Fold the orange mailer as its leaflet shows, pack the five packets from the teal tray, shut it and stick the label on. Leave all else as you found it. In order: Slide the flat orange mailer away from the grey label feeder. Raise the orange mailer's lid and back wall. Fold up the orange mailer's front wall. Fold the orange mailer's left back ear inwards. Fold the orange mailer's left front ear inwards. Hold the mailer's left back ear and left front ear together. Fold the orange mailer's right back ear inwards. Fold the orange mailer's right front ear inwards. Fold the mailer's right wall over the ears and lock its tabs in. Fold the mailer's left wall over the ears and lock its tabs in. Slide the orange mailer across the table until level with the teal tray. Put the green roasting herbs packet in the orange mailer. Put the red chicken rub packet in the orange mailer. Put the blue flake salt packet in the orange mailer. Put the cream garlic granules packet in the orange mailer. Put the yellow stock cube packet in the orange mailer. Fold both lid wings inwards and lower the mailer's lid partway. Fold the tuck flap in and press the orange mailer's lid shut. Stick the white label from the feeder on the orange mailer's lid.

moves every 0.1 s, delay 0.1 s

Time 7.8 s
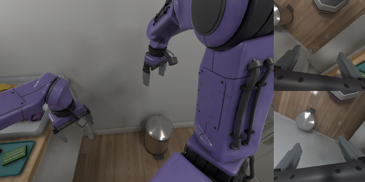C545 R520593366500600500427500432094e530503289 L444612311500600500427500432094e407541239 E457545

B500500559
R499499499 B500500566
L499500499 B499500571
B499500575
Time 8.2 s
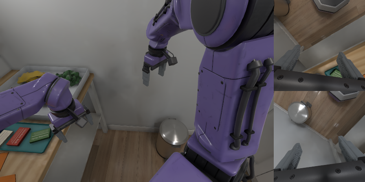C545 R520593366500600500427500432094e530503289 L444612311500600500427500432094e407541241 E457545

B500500579
L500499499 B500500581
R499500500 B500500582
B500500582
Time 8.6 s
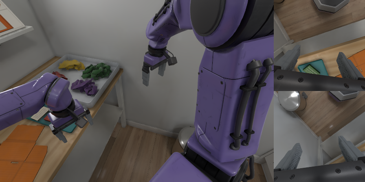C545 R520593366500600500427500432094e529503290 L444612311500600500427500432094e406541238 E457545

B500500581
B500500578
B500500574
B499500568
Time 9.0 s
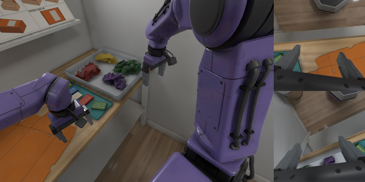C545 R520593366500600500427500432094e531503289 L444612311500600500427500432094e407541240 E457545

R501500500 B499500562
B500500555
R502500500 B500500547
B500500538
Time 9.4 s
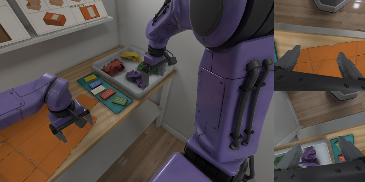C545 R520593366500600500427500432094e530503290 L444612311500600500427500432094e407541240 E457545

L501500501 B500500528
B500500518
R502500500 B500500509
hold
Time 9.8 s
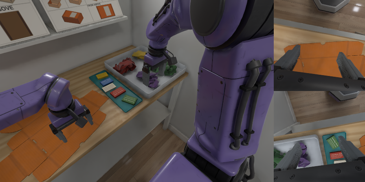C545 R520593366500600500427500432094e529503290 L444612311500600500427500432094e407541238 E457545

L501500500
hold
hold
hold
E505500
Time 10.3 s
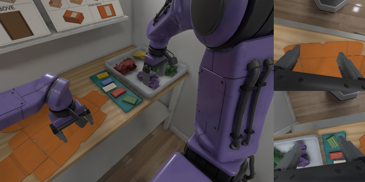C545 R520593366500600500427500432094e529503290 L445612311500600500427500432094e406541238 E457545

E526501
E558502
E590503
E609504
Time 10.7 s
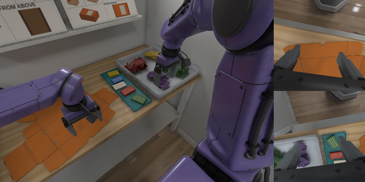C545 R539593362500600500418500443094e537503286 L456612318500600500418500443094e409541251 E465545

E609504
E589503
E555501
hold
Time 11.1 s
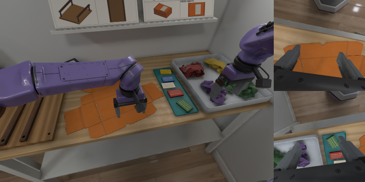C546 R591593334500600500402500482094e558503265 L498612328500600500402500482094e426541287 E490546

hold
hold
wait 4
L500500502501499500500
L499500508504498499500
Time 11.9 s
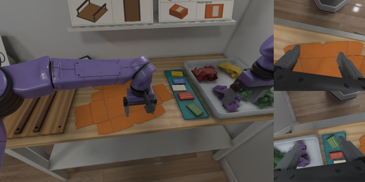C546 R597593328500600500401500488094e560503262 L504612328500600500401500488094e430541291 E493546

L498501516508496499500
L497501525512494498500
L497500534517492496500e493504501
L497497543521491494500e491505501
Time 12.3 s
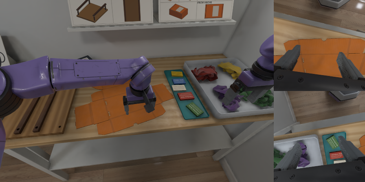C546 R597593328500600500401500488094e560503262 L503612333501600508401502484094e429541291 E493546

L498493550525490492500e489506501
L499488556528489489500e488505500
L501482559531489486500e486506500
L503475560532491482500
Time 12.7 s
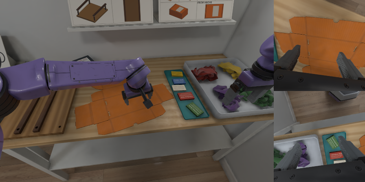C546 R597593328500600500401500488094e560503262 L502610351508592538405518474094e425543292 E493546

L506468557533494479500
L510461552533497476500e482508498
L514457543532501473500e481508497
L518454532530507471500e480509497
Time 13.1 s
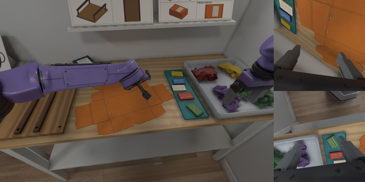C546 R597593328500600500401500488094e560503262 L504601369521572566414545478094e421546292 E493546

L521453519526513470500e478509496
L521452508522519472500e477509495
L520456497517524475500e477509494
L515464487512528480500e477510494
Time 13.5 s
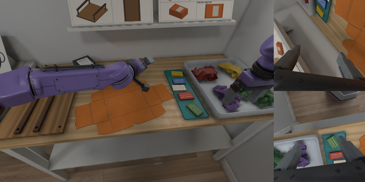C546 R597593328500600500401500488094e559503262 L511585377548537580433574506094e414548290 E493546

L509479478506530487500e477510493
L501497471499531495500
L491517468493529504500e477510491
L480533469489525512500e478510491
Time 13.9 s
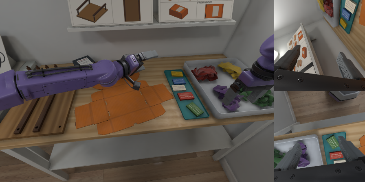C546 R597593328500600500401500488094e560503262 L515576372576519562454583531094e407550288 E493546

L466549473485519520500e479509490
L452559479482512527500e480509490
L438564486481504532500e482508490
L426564494482497535500e483508490
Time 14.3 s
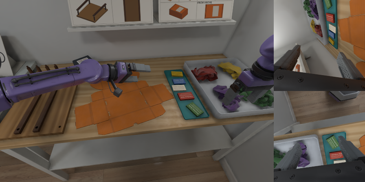C546 R597593328500600500401500488094e560503262 L503592361582545535444578530094e398554284 E493546

L416562500484490536500e485506490
L409554505486485536500e486505490
L405545508489480536500e487504490
L405534510493478534500e488504491
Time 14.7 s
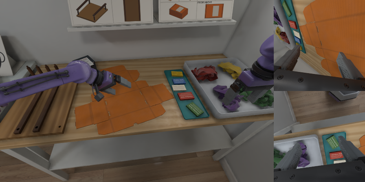C546 R597593328500600500401500488094e560503262 L479610361557576531419557513094e393556281 E493546

L408524510496477532500e490504492
L415515510499477528500e491502492
L423509508501478525500e493503494
L434503507502480521500e494502495
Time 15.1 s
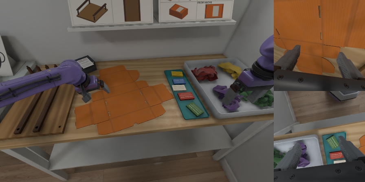C546 R597593328500600500401500488094e560503262 L448620364518592535404524487094e389558278 E493546

L446500505503484517500e495502496
L459498504503487513500e497503498
L473498502502492509500
L485498501501495505500
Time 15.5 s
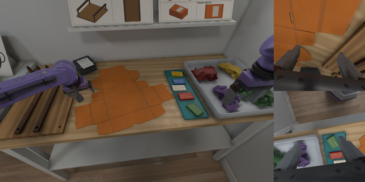C546 R597593328500600500401500488094e560503262 L429621366491592539405504468094e387559276 E493546

hold
hold
hold
hold
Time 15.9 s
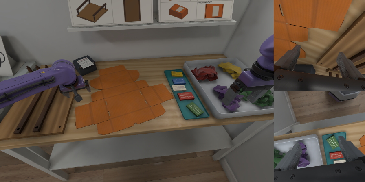C546 R597593328500600500401500488094e560503262 L425620367485591539407500463094e387559276 E493546

hold
R498502502499498499500 L500500500
R494506505497496498500e501502507
R489510510495492497500e502504513
R483515514493489495500e503506518
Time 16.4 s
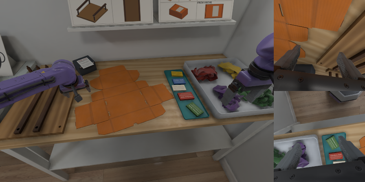C546 R596594329501600498401501485094e559503263 L425620367485591539407500463094e387559276 E493546

R477520519492485494500e502509523
R470525522491482493500e502512528
R463528526491480493500e503515532
R456531529491477493500e503518535
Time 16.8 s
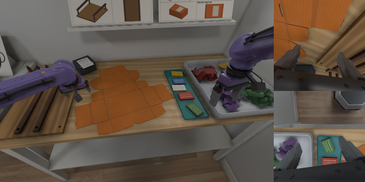C546 R588601336510599489406506467094e560506270 L425620367485591539407500464094e387559276 E493546

R448535532493475494500e504522538
R439537534495474495500e505525539
R430537535498473497500e506529540
R422535536501474500500e506533539
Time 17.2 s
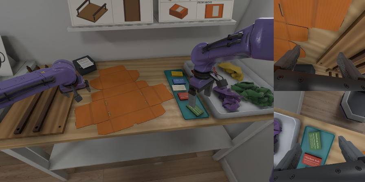C546 R570613346521597484420508441094e561513283 L425620367485591539407500464094e387559276 E493546

R416532536504476503500e507536538
R412527536508479507500e508539536
R412519536510483510500e509541533
R415511537513488513500e511544530
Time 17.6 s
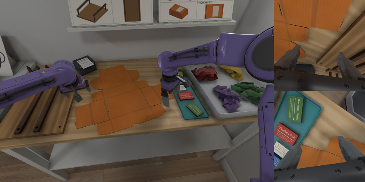C546 R538624360520598496440509420094e564529299 L425620367485591539407500464094e387559276 E493546

R423502538514493515500e512545527
R433495541515499517500e513545523
R447488544515504518500e514545520
R463485547514509519500e515544516
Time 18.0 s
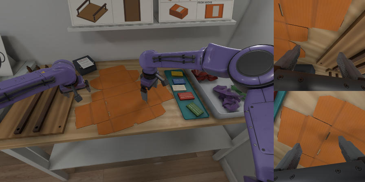C546 R516624372505599510443511418094e566540306 L425620367485591539407500464094e387559276 E493546

R480484549513514518500e515544513
R497485549512517517500e516541510
R512488548510520515500e516537506
R523492546508521513500e515535503
